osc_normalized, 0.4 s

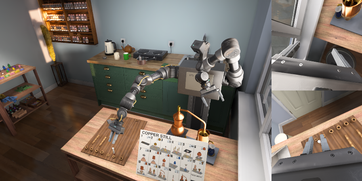R 829 -451 146, 63 -13 -77, -21 -98 0, 24. L 323 148 298, 22 55 -80, 9 -83 -55, 110. Base. Camera 1531 161 1079, -76 -42 -51, -44 89 -7

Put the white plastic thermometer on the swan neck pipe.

[0.002, 0.000, -0.067, 0.000, 0.000, 0.000, 0.56, 0.000, 0.000, 0.000, 0.000, 0.000, 0.000, -1.00, 0.000, 0.000, 0.000]
